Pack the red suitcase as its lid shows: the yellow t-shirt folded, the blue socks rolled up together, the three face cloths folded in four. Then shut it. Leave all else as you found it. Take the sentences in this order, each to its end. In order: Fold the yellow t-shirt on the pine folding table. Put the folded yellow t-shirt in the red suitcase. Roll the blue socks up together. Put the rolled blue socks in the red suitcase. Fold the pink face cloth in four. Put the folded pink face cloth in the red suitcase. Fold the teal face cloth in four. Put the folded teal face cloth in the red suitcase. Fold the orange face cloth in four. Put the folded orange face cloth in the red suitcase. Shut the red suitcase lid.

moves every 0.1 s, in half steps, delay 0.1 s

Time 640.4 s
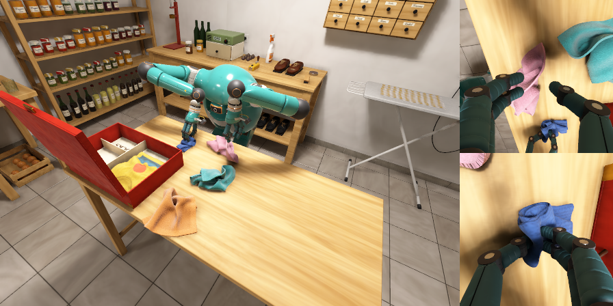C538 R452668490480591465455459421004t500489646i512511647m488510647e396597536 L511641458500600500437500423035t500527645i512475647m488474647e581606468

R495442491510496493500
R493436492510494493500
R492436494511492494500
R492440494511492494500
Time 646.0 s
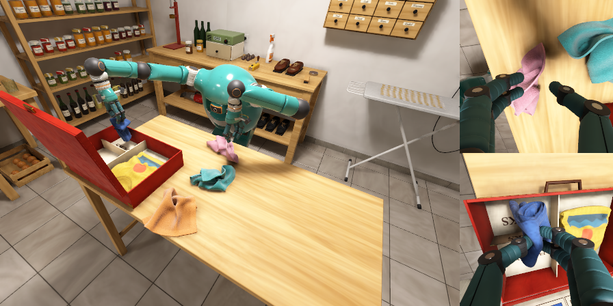C538 R375634471518598490585480451003t500490646i512511647m488509647e385601545 L511641458500600500437500423035t500527645i512475647m488474647e581606468

hold
hold
hold
hold
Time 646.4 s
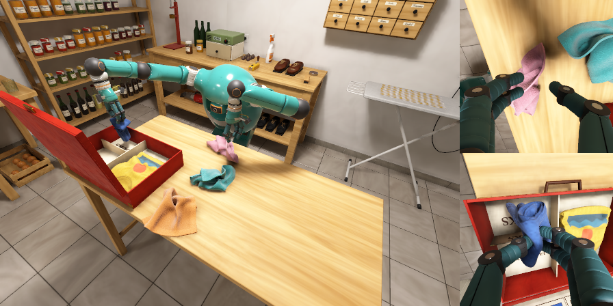C538 R375634471518598490585480451003t500490646i512511647m488509647e385601545 L511641458500600500437500423035t500527645i512475647m488474647e581606468

hold
hold
hold
hold
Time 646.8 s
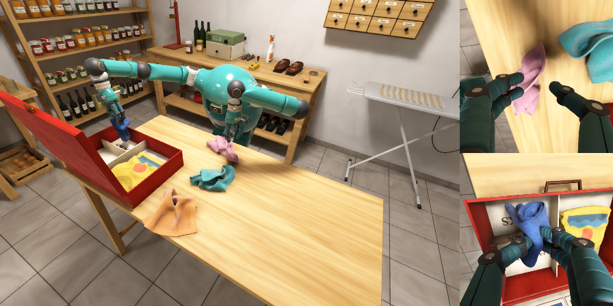C538 R375634471518598490585480451003t500490646i512511647m488509647e385601545 L511641458500600500437500423035t500527645i512475647m488474647e581606468

hold
hold
R499504497497500496500
R499508497496500494500
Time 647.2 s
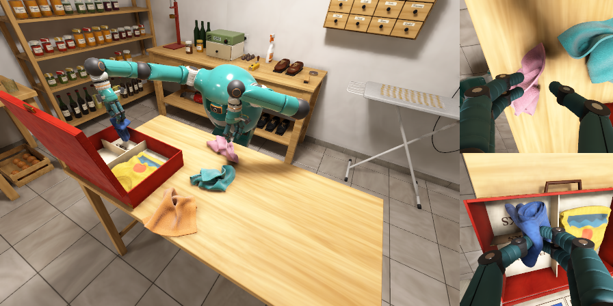C538 R376635471519598489585478451003t500490646i512511647m488509647e385601545 L511641458500600500437500423035t500527645i512475647m488474647e581606468

R498512495495500491500
R498514495493498490500
R498514495493498490500
R498514495492500488500
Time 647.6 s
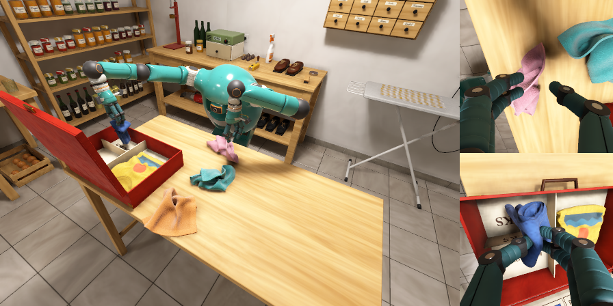C538 R375637470524596486584472453003t500490645i512511647m488509647e383603545 L511641458500600500437500423035t500527645i512475647m488474647e581606468

R501514494492500488500
R502514496494500489500
R502514496494500489500
R502514496492500488500
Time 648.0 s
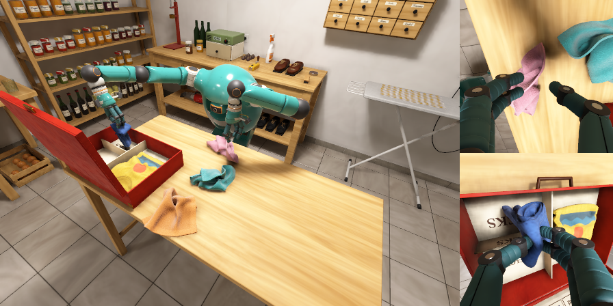C538 R376640469533593481581463454003t500490645i512511647m488509647e381607546 L511641458500600500437500423035t500527645i512475647m488474647e581606468

R503516499492500489500
R503514499493500490500
R503514499494500489500
R504514497494498489500
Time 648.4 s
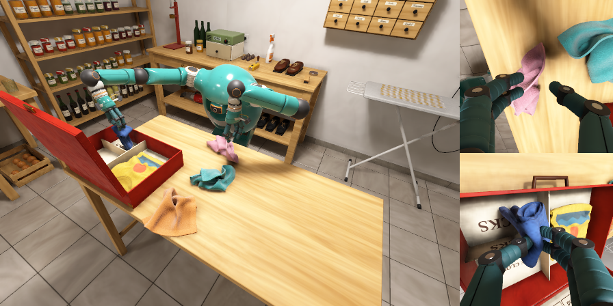C538 R376643468540589477577454456003t500490645i512511647m488509647e379610549 L511641458500600500437500423035t500527645i512475647m488474647e581606468

R502516496492498488500
R502516496492500488500e490512511
R501518498494500489500
R503520499494500489500
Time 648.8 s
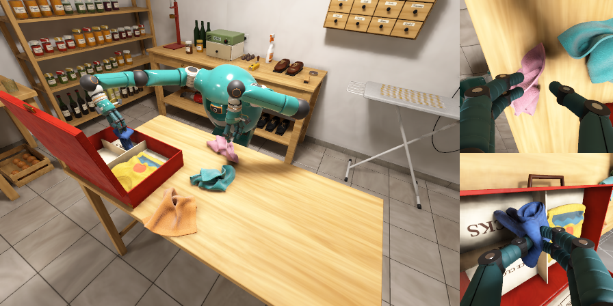C538 R377647467548584473573445459003t500490645i512511647m488510647e377614550 L511641458500600500437500423035t500527645i512475647m488474647e581607468

R503526499492500488500
R500528500493500490500
R498524499495500491500
R500518500496500494500
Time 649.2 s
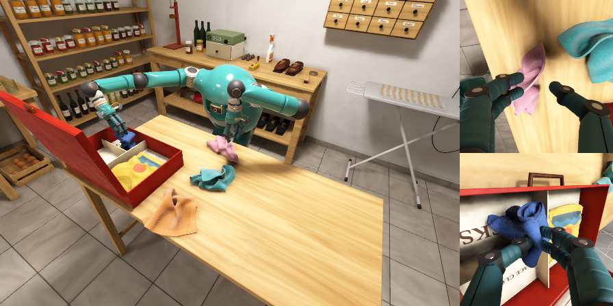C538 R378652467554578469568438461003t500490645i512511647m488510647e375619553 L511641458500600500437500423035t500527645i512475647m488474647e581607468

R502510501497500496500
R500502500
hold
hold
